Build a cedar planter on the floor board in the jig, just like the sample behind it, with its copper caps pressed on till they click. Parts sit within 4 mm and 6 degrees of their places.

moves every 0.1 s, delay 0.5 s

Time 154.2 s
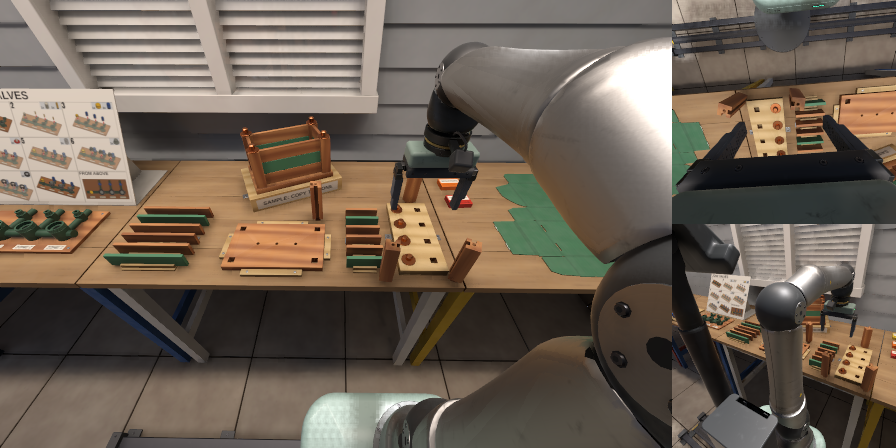C545 R544583345500600500400500502110e536520255

hold
R503497500500498500500
R507492501500495500460
R515497502500488500460
R525509503500480500460
R532519503500474500500
R536524503500471500500
R537527503500471500500
R538527504500470500500
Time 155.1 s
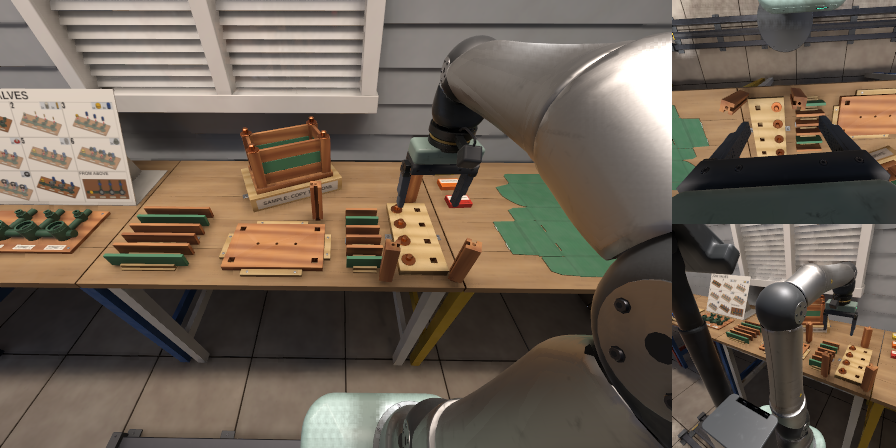C545 R547581345500600500400500496083e536520255

R538526504500470499500
R537526504500470499500
R535526503500471500500
R532525503501474500500
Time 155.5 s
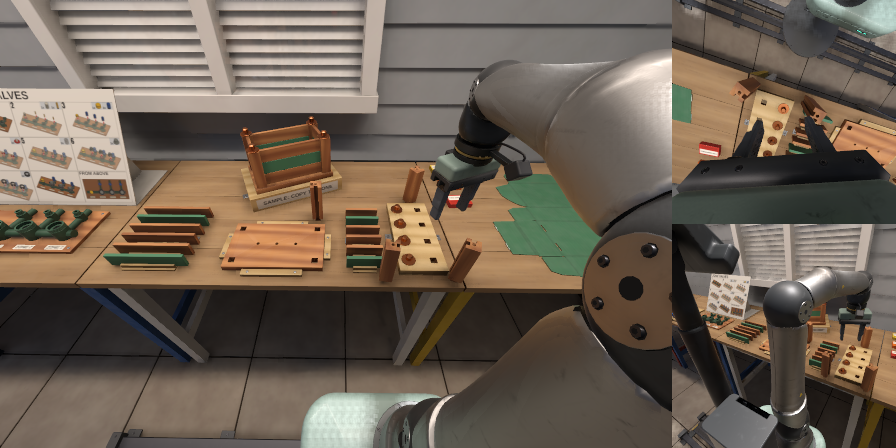C545 R561590346500600500409499458058e538520259

R522522502501482499500
R510519501500492499500
R503514500500498500500
R501508500
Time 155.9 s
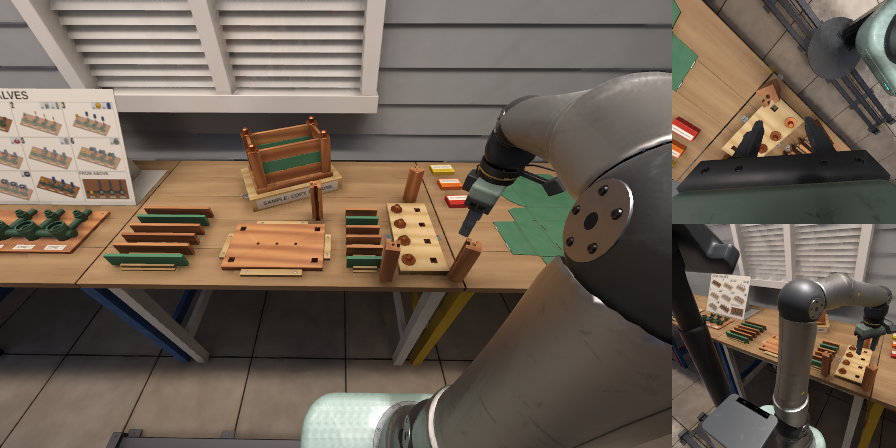C545 R577601348500600499437499422058e541521267

hold
hold
hold
R500509500
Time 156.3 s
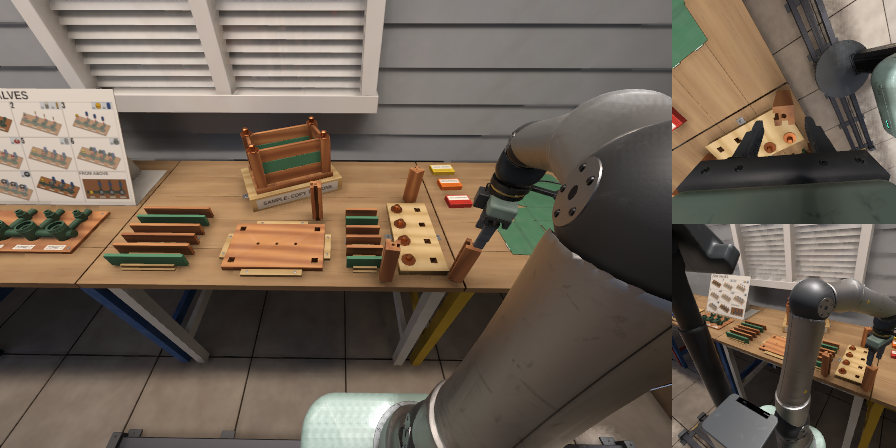C545 R585611349500600500456500410058e545522273

R500519500
R500526500
R500527500
R500523500
R500515500
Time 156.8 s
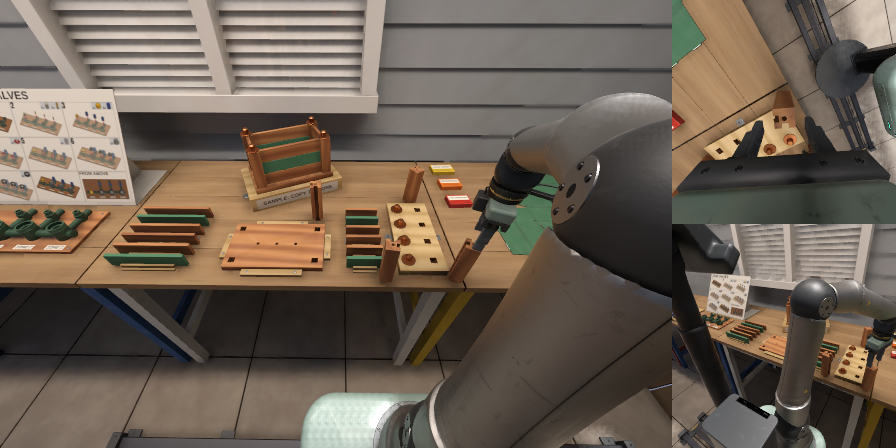C545 R585612349500600500456500410058e545522274

R499509500
R500505500
hold
R500500500
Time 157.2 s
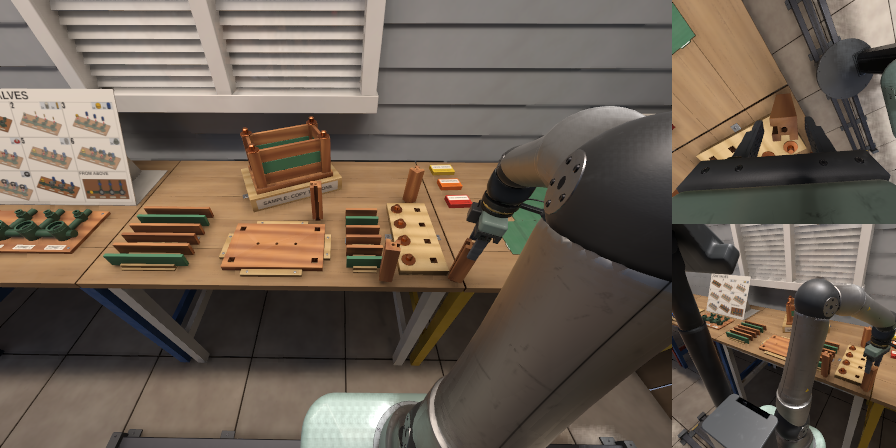C545 R585622349500600500456500410058e546523278

R500500500500499500460
R500500500500499500460
R500500500500500500460
R500500500500500500490
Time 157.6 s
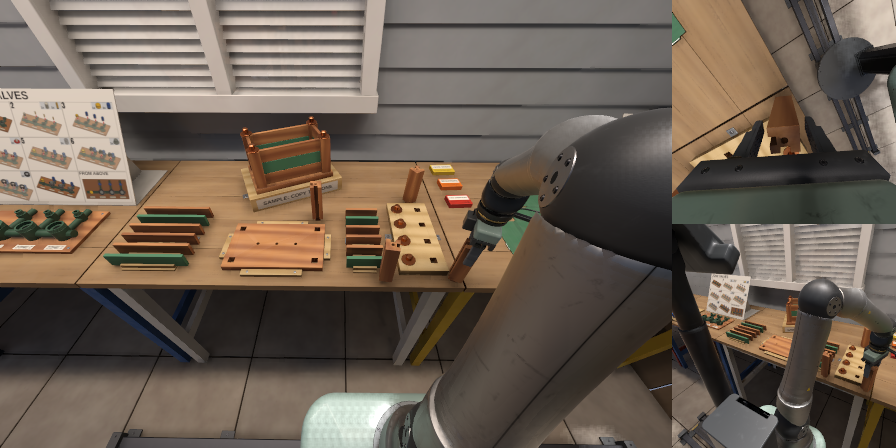C545 R585627349500600500456500410058e547524280

R500500500500500500490
R500500500500500500490
hold
hold
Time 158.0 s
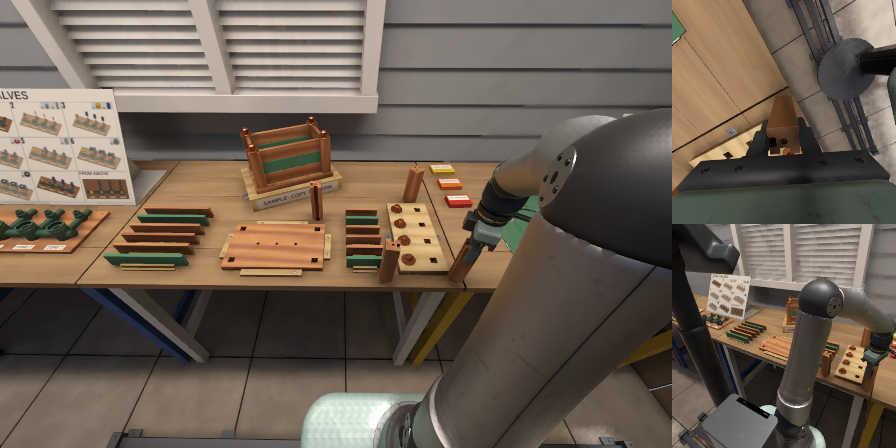C545 R585627349500600500457500410036e547524280

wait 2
R499487500
R498472501
R494456501
R488446502500498500500
R478443503500496500500
R469446505499495500500
R458454507499494500500
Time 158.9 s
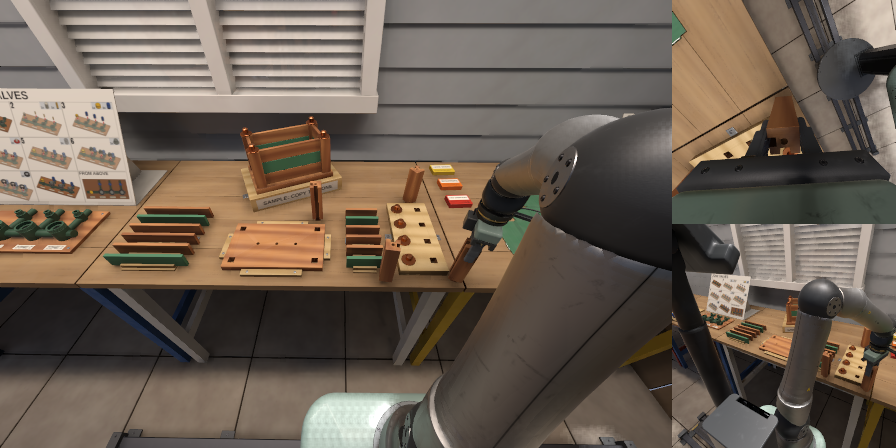C545 R585625349500600500457500410036e547524279

R450462508500493500500
R444471508500492500500
R440479509500491501500
R438487510500491501500
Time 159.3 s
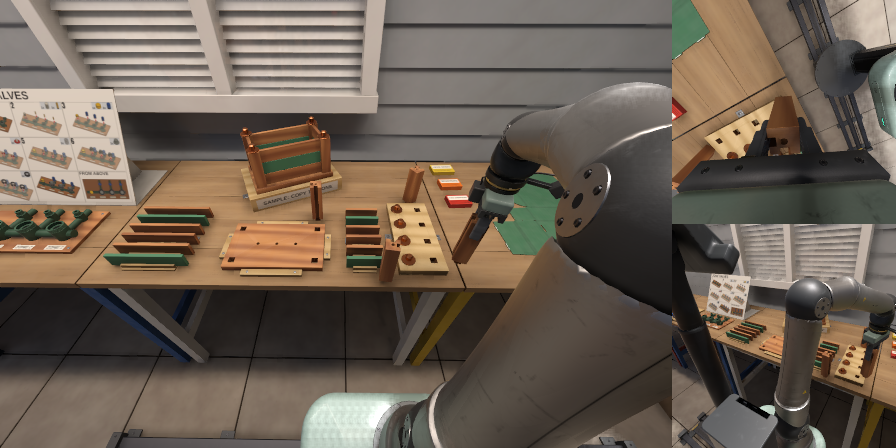C545 R580603350500600501459501409036e543521270

R437492510500491500500
R437498511500490500500
R437504510500490501500
R439514510500491501500
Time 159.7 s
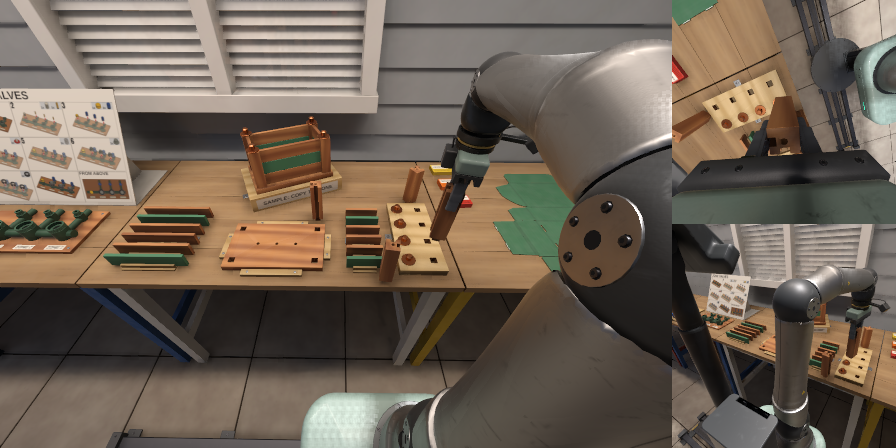C545 R559586353501600500469500405036e539521265

R443524509500492500500
R456537507500493500500
R470544504500495501500
R485539502
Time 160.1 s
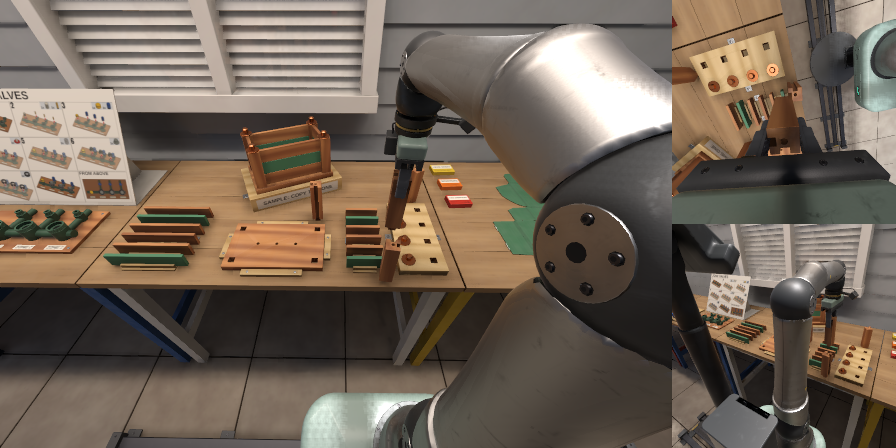C545 R531582358501600500483500401036e536521268

R495528501
R500514500
R500504500
hold
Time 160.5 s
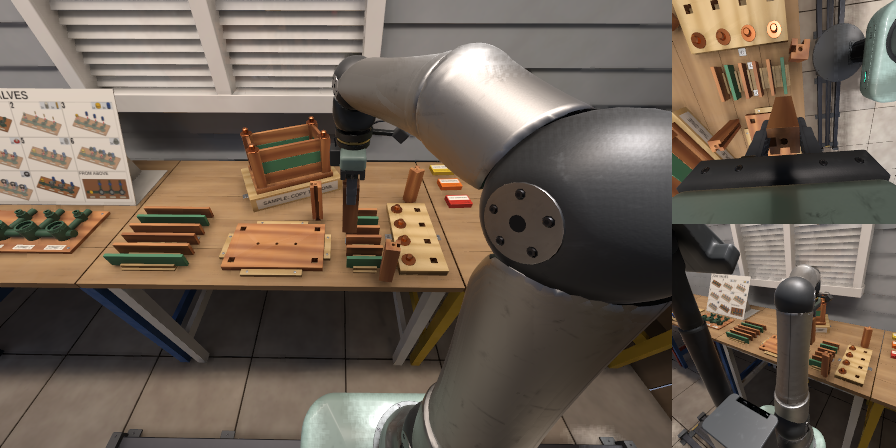C545 R507592362501600500495500400036e533522276

hold
B500505500
B500517500
B500532500
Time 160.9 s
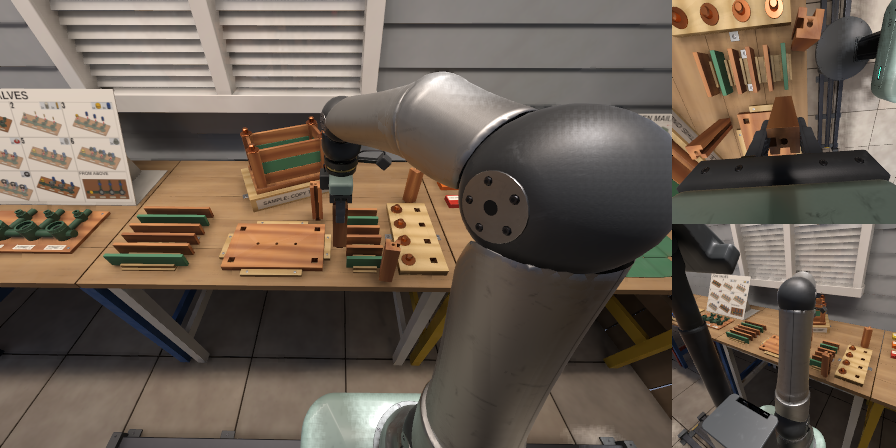C545 R503605362500600500497500400036e532523280

B500541501
B500540501
B500528500
B500512500
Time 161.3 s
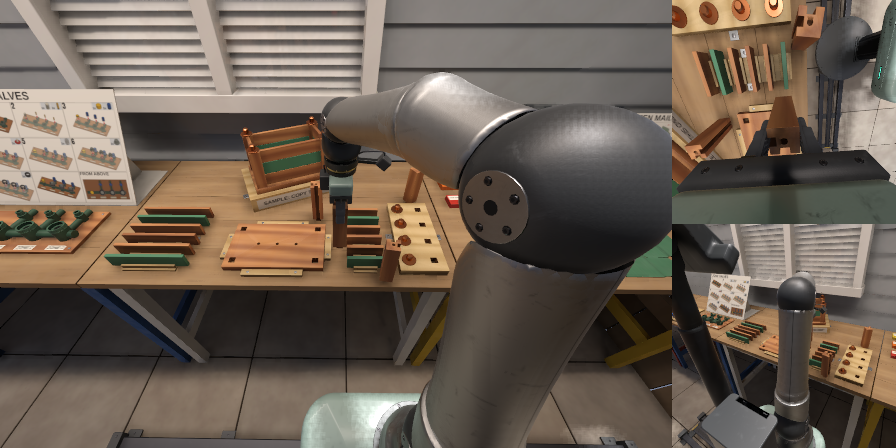C545 R503605362500600500497500400036e533523280

hold
hold
hold
hold
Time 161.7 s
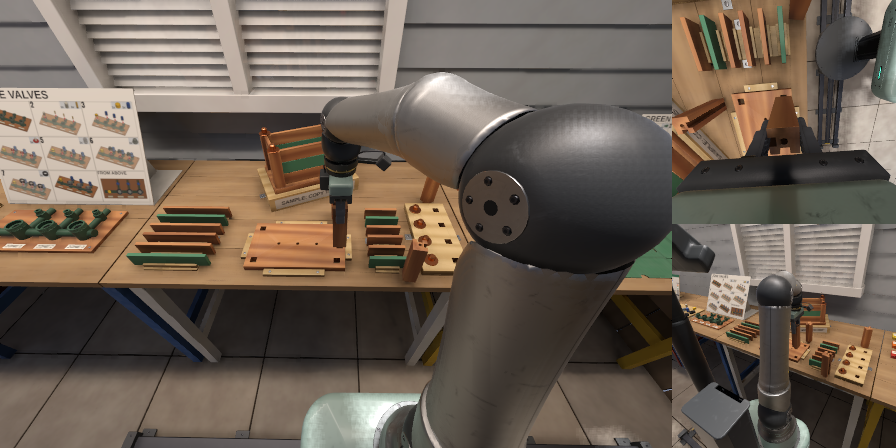C545 R503605362500600500497500400036e534523280

hold
R500508500
R501517500
R502526501
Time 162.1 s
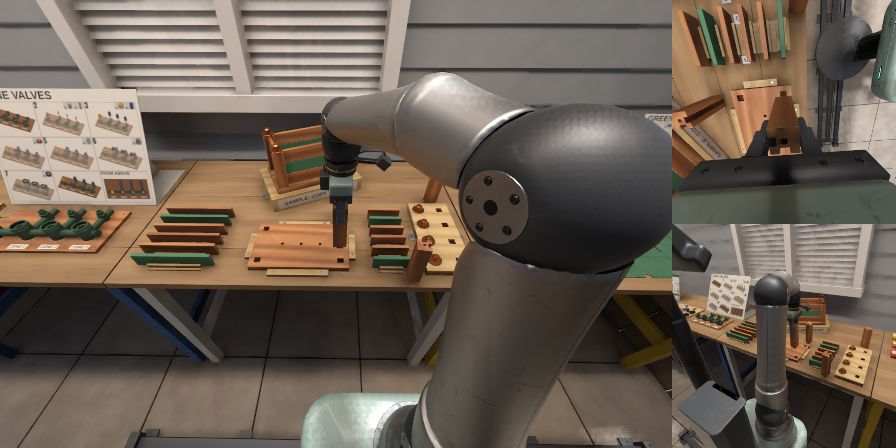C545 R503605362500600500497500400036e532523280

R502529500
R501523500
R500515500
R500508500
R500504500
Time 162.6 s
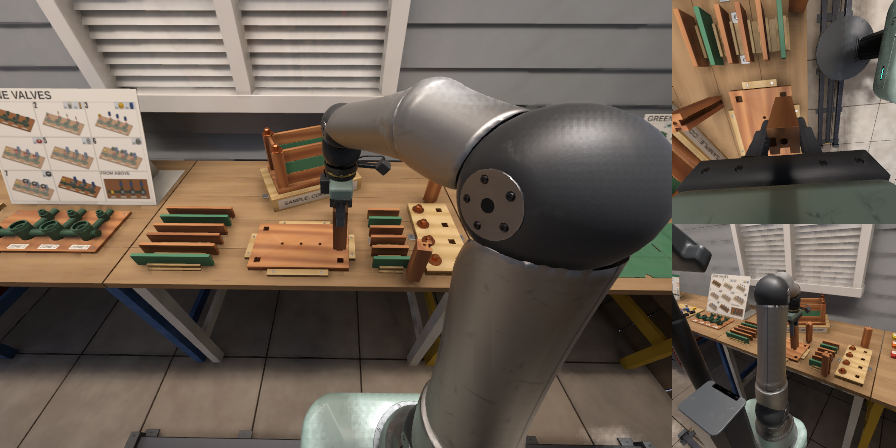C545 R503609362500600500497500400036e532524281

R500501500
hold
hold
hold
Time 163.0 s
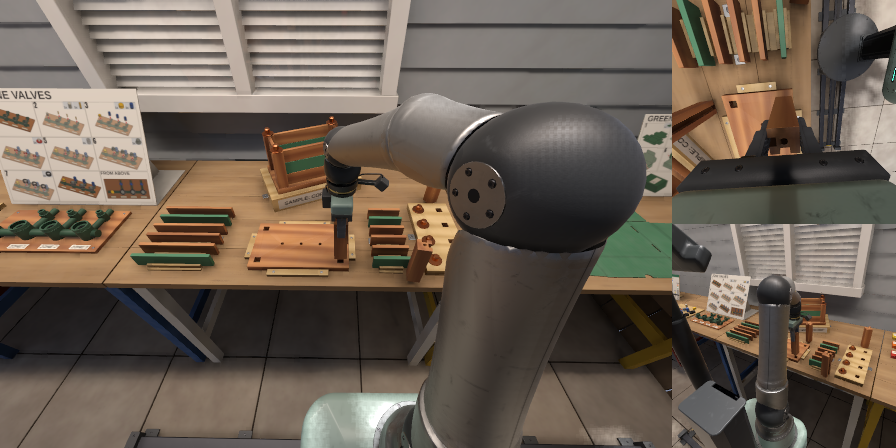C545 R504619363500600500497500400036e532525284

R500501501
R501503501
R501508501
R501512500
R500509500
hold
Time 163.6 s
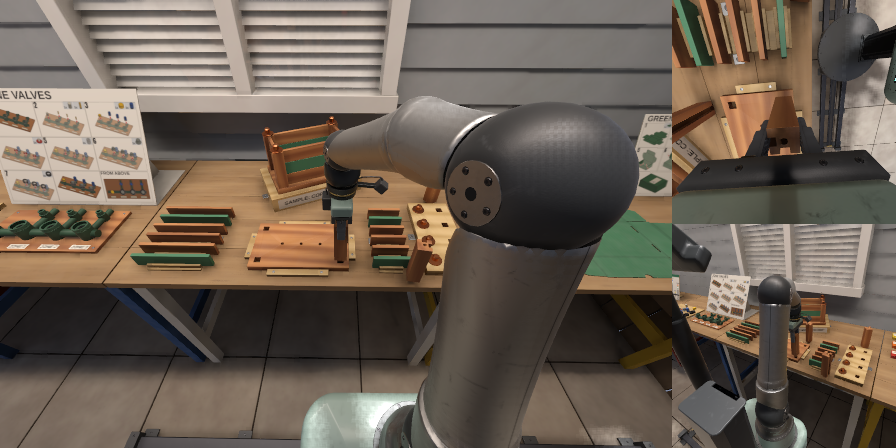C545 R504620363500600500497500400036e532525285

hold
R500500500
R500501500
R500504500
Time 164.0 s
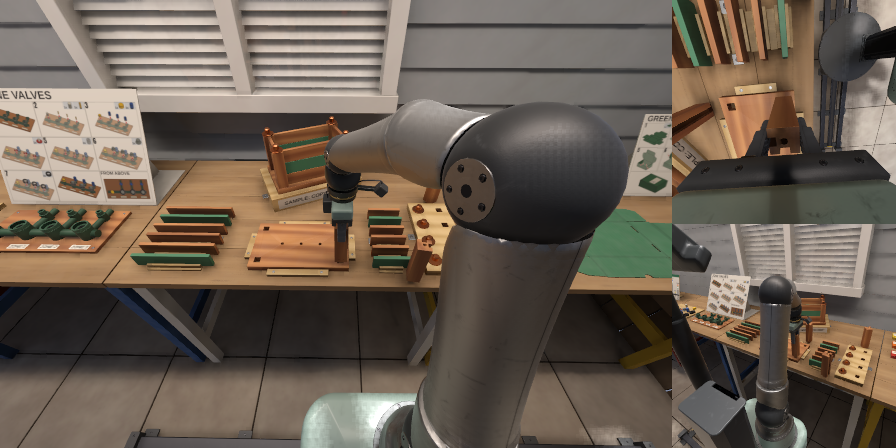C545 R504623363500600500497500400036e532525286

R500507500
R500506500
R500503500500500500522
hold
hold
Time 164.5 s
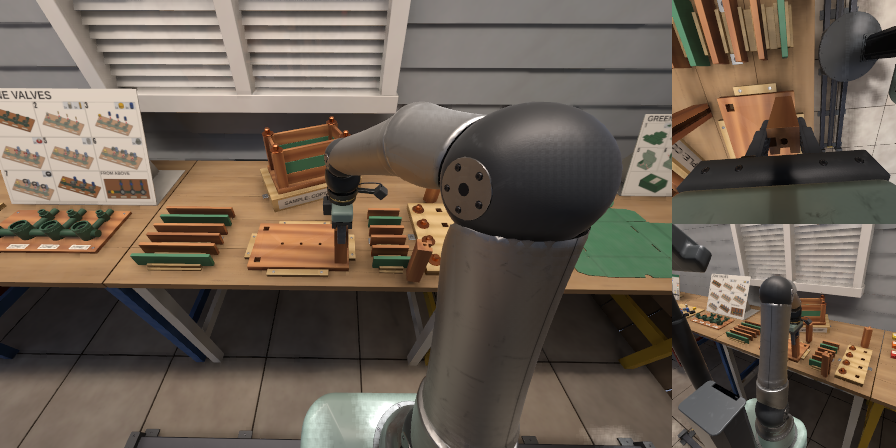C545 R504624363500600500497500400036e532525287

hold
hold
hold
R501489499
